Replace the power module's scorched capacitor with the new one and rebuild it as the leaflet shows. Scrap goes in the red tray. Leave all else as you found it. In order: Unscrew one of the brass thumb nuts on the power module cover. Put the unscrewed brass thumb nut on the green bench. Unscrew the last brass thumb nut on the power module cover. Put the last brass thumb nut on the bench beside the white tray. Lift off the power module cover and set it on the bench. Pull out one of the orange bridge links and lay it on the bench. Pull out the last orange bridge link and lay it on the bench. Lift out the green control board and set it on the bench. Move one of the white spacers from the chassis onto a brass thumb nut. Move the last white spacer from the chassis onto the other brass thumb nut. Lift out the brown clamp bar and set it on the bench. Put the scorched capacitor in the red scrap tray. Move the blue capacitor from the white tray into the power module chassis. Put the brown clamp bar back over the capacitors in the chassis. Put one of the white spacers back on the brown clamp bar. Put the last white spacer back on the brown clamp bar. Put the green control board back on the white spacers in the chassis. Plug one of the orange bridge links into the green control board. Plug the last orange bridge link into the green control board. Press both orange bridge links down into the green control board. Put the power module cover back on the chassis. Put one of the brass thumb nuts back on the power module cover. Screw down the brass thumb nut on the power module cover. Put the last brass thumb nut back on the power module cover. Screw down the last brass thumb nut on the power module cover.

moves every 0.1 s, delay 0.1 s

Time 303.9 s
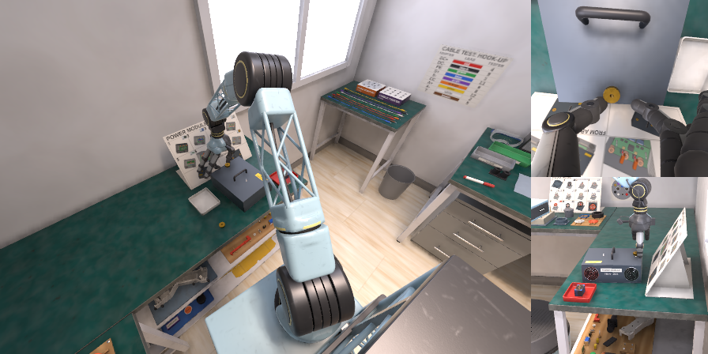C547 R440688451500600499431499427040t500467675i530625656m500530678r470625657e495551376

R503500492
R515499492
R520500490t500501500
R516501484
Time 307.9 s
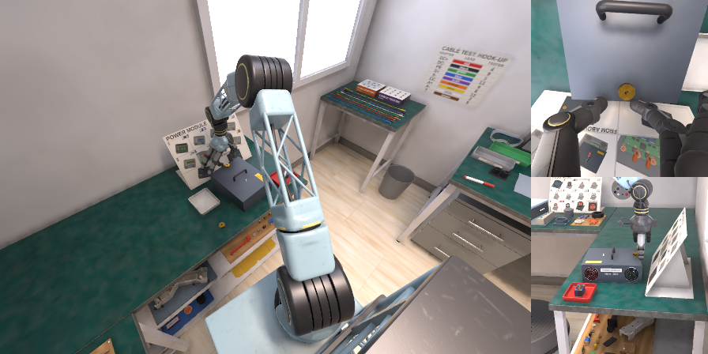C547 R442689453500600499431500428036t500467676i530625656m500527677r470625657e496552377

R497500483
R513499492
R518499490
R516500483t500504499m500501500
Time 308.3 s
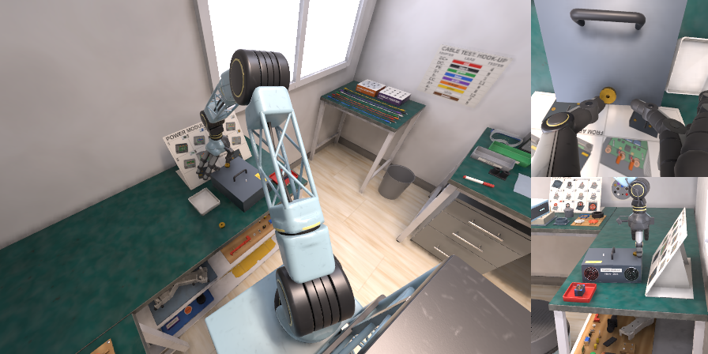C547 R443688449500600500432500427044t500462677i530625656m500529678r470625657e496549374

R509500478t500507498
R506500481t500509498
R508500491t500511498
R519499512t500510498
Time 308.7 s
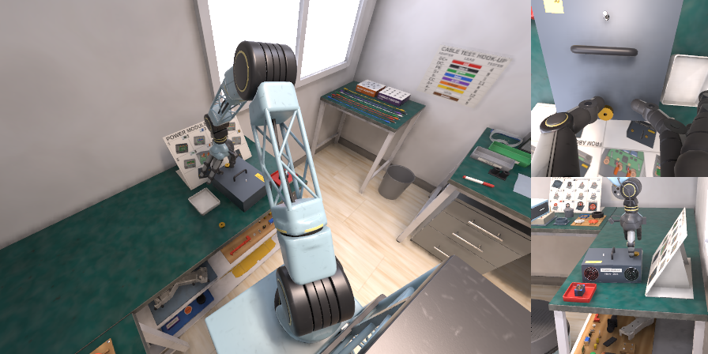C547 R449689443500600500431500428041t500466676i530625656m500530678r470625657e499544371

R526498529
R519499527t500499500
R502500516t500497501
R488500507t500496501
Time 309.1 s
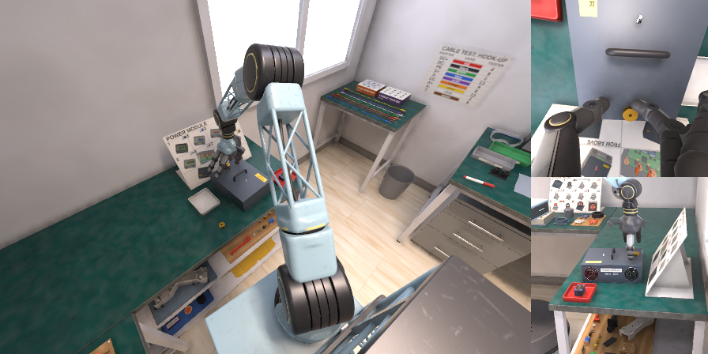C547 R455688452500600499431499427039t500470675i530625656m500532678r470625657e503548375

R483499507
R486500513m500495499
R491500518m500493498
R493500517m500492498
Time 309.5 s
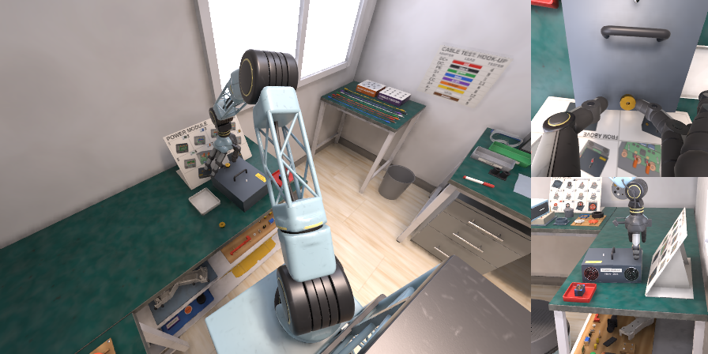C547 R450688455500600499431500427045t500468676i530625656m500536679r470625657e501550377

R491500509m500490498
R479500488m500491498
R469501472m500497500
R479500473m500502501
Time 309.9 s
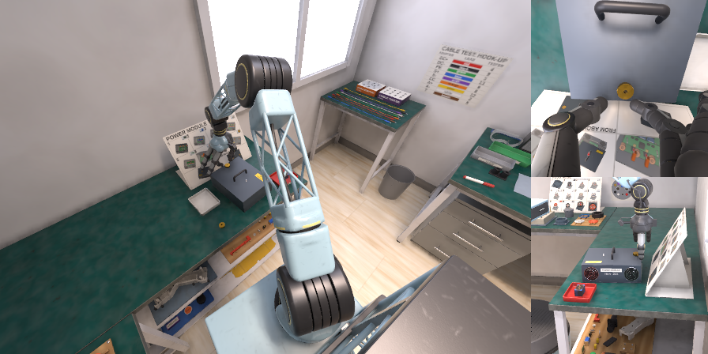C547 R441688453500600499431500428036t500468676i530625656m500527677r470625657e496552376

R499500483
R515499492
R521499490m500502500
R519499483t500505499
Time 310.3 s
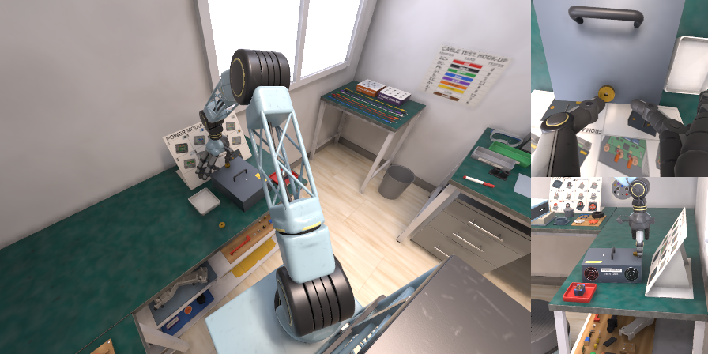C547 R444688449500600500432500427046t500461677i530625656m500530678r470625657e497548374

R511499479t500508499m500501500
R510500485t500510498
R512500494t500511498
R510500500t500510498
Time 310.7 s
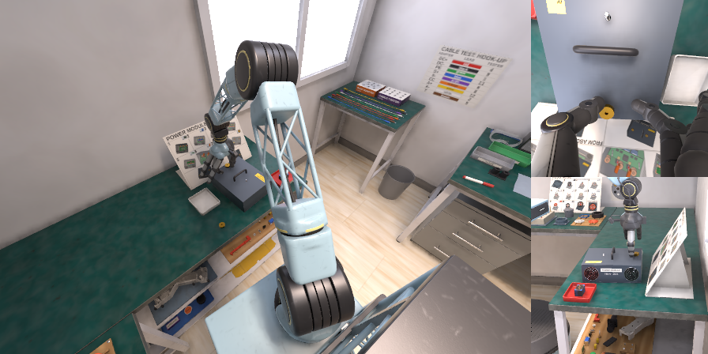C547 R449688443500600500431500427040t500467676i530625656m500531678r470625657e500544371

Rt500503499
Rt500498500
hold
R502500502t500497501
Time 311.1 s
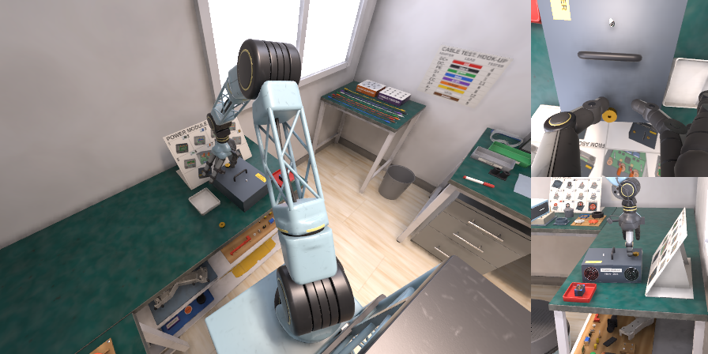C547 R450688443500600500431500428038t500469675i530625656m500531678r470625657e501544371

R512500514
R521500525
R515500524
R500500515
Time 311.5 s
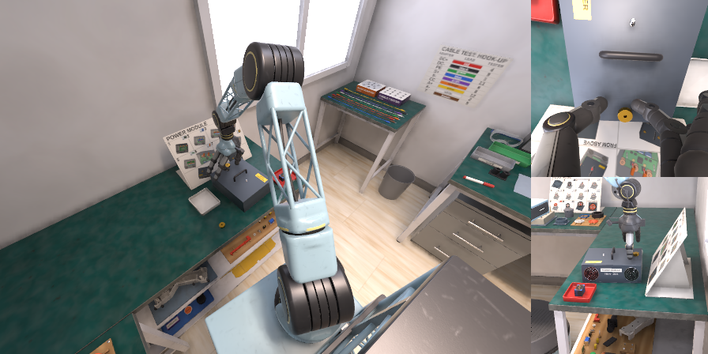C547 R456688451500600499431500428040t500467676i530625656m500531678r470625657e504547374

R486501507
R481501508
R485502513m500494499
R491501517m500492499
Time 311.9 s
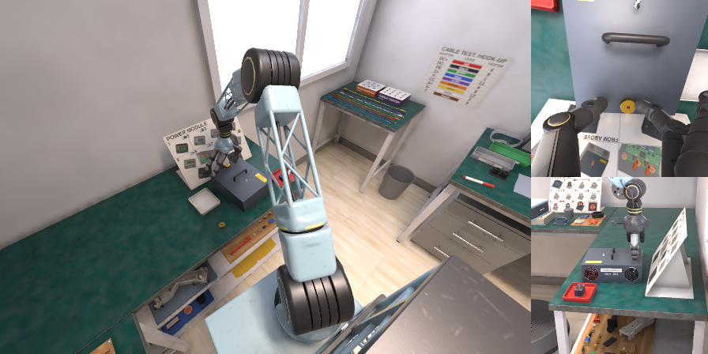C547 R450688454500600499431499427046t500467676i530625656m500536679r470625657e501550377

R493500516m500491499
R490500508m500490498
R478500489m500490498
R468499473m500497499
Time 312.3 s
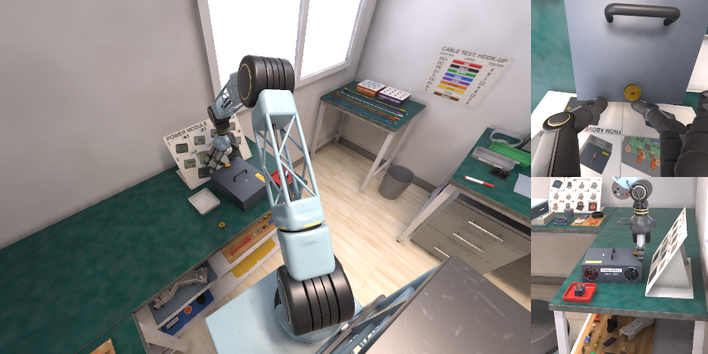C547 R445689456500600499431499428037t500467676i530625656m500528677r470625657e498553378

R478499472m500502500
R498500481m500504501
R514500491
R521501491
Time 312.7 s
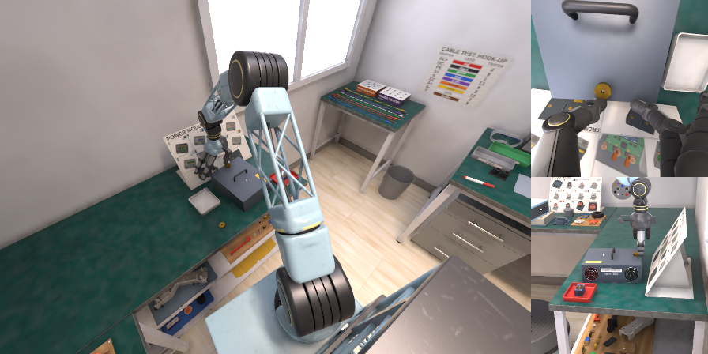C547 R440688449500600501432500427041t500465676i530625656m500529678r470625657e495550374

R520500483t500504499
R513500478t500509498
R508499481t500511498
R510500491t500512498
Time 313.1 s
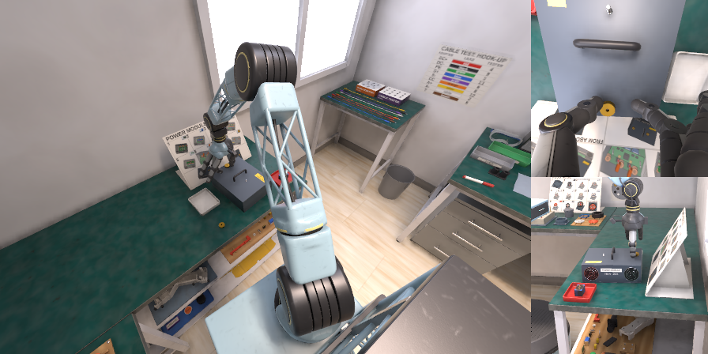C547 R447688443500600500431500427045t500462677i530625656m500530678r470625657e499545371

R522500513t500511498
R531501531t500506499
R520501529t500499500
R501500516t500496501
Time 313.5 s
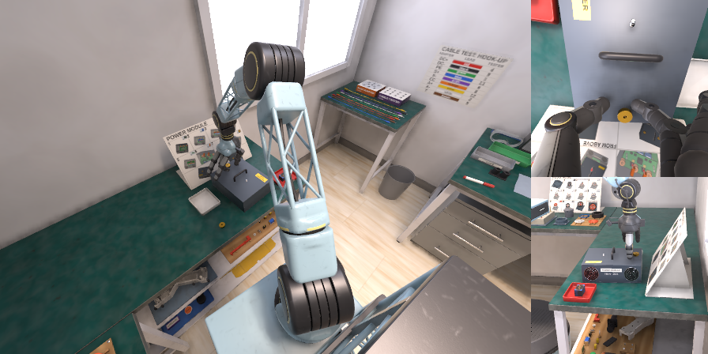C547 R456688451500600499431499428035t500471675i530625656m500530678r470625657e504547375

R486500506
R481500506e486506501
R484500514m500496499
R490500518m500492498
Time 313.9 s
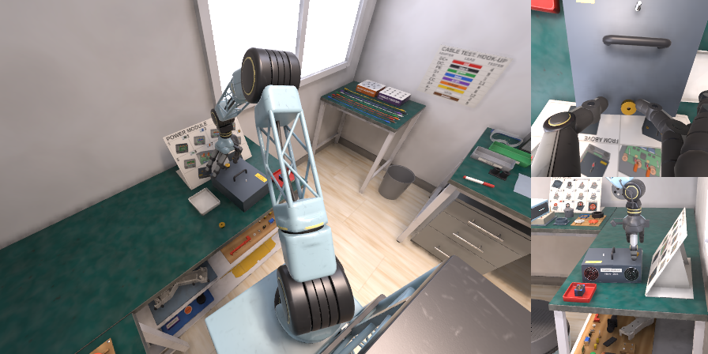C547 R451688453500600499432499427045t500468676i530625656m500537679r470625657e502549376

R494499516m500491498
R491500508m500488498
R478500488m500488498
R469499471m500491498
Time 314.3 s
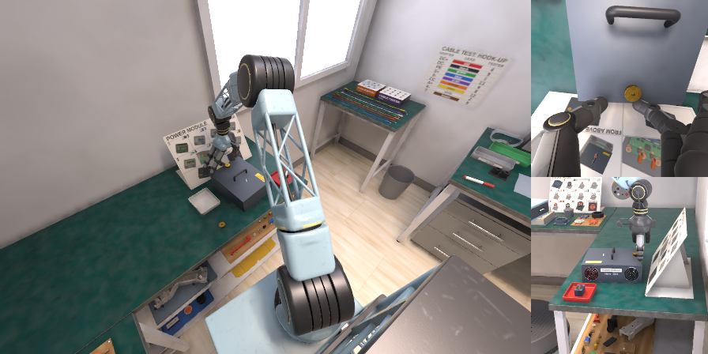C547 R445688456500600499431499428037t500468676i530625656m500528678r470625657e498553378

R479498472m500501500
R498499483m500504501
R513501491
R520502489t500503499
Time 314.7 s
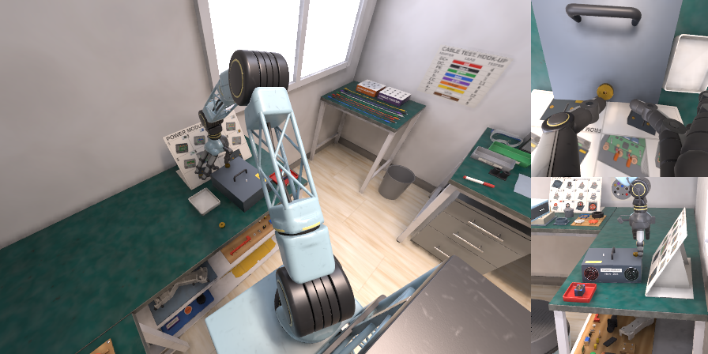C547 R441688449500600501432500427041t500464677i530625656m500529678r470625657e495549374

R518503482t500506499
R511502479t500509498m500501500
R507499482t500510498
R509498491t500511498
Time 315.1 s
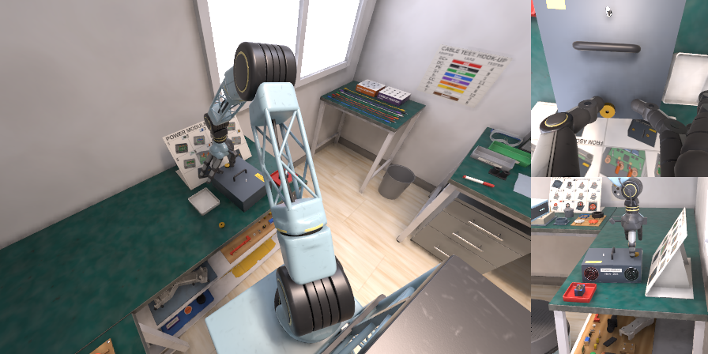C547 R448688443500600500431500427043t500464676i530625656m500530678r470625657e499544371

R518498510t500509498
R524500526t500502500
R514501525t500498501
R498501515t500496501
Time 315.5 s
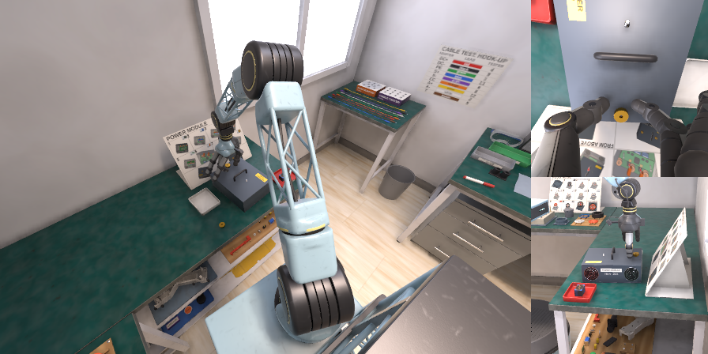C547 R455688449500600499431500428036t500471675i530625656m500531678r470625657e502545372

R488500508
R487501509
R489501512
R491501515m500497500
